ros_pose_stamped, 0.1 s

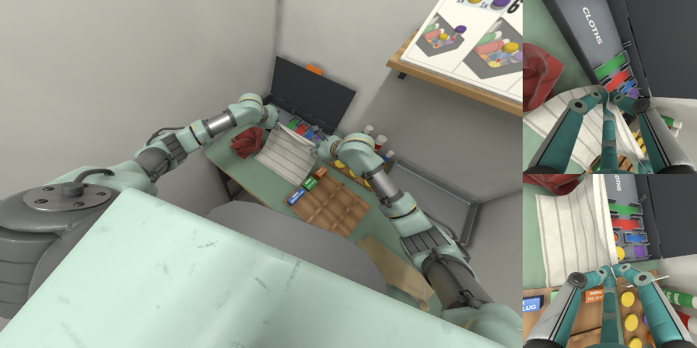R 584 -13 952, 53 36 -76, 62 -78 6, 0, tips 0 -6 147, 9 6 149, -6 2 149. L 659 190 952, 65 -19 -74, 73 -14 67, 0, tips 0 6 148, 7 -6 149, -6 -6 148. Base. Head 22 60. Camera 89 26 1526, 46 19 -87, 38 -93 0
right_pose: {position: {x: 0.5843, y: -0.0128, z: 0.9518}, orientation: {x: -0.884, y: -0.318, z: -0.332, w: 0.087}}
right_gripper: {position: 0.0000}
right_thumb: {thumb_x: 0.0000, thumb_y: -0.0056, thumb_z: 0.1475}
right_index: {index_x: 0.0086, index_y: 0.0058, index_z: 0.1485}
right_middle: {middle_x: -0.0059, middle_y: 0.0021, middle_z: 0.1486}
left_pose: {position: {x: 0.6588, y: 0.1897, z: 0.9522}, orientation: {x: 0.727, y: 0.584, z: 0.207, w: 0.296}}
left_gripper: {position: 0.0000}
left_thumb: {thumb_x: 0.0000, thumb_y: 0.0063, thumb_z: 0.1481}
left_index: {index_x: 0.0065, index_y: -0.0060, index_z: 0.1486}
left_middle: {middle_x: -0.0064, middle_y: -0.0061, middle_z: 0.1477}
base: {forward: 0.0000, left: 0.0000, turn_left: 0.000}
head: {pan: 0.384, tilt: 1.047}

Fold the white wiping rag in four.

right_pose: {position: {x: 0.5843, y: -0.0133, z: 0.9519}, orientation: {x: -0.884, y: -0.317, z: -0.332, w: 0.086}}
right_gripper: {position: 0.0468}
right_thumb: {thumb_x: 0.0000, thumb_y: 0.0243, thumb_z: 0.1259}
right_index: {index_x: -0.0287, index_y: -0.0163, index_z: 0.1147}
right_middle: {middle_x: 0.0323, middle_y: -0.0185, middle_z: 0.1126}
left_pose: {position: {x: 0.6587, y: 0.1901, z: 0.9519}, orientation: {x: 0.727, y: 0.584, z: 0.208, w: 0.295}}
left_gripper: {position: 0.0445}
left_thumb: {thumb_x: 0.0000, thumb_y: -0.0252, thumb_z: 0.1255}
left_index: {index_x: -0.0305, index_y: 0.0175, index_z: 0.1138}
left_middle: {middle_x: 0.0269, middle_y: 0.0154, middle_z: 0.1155}
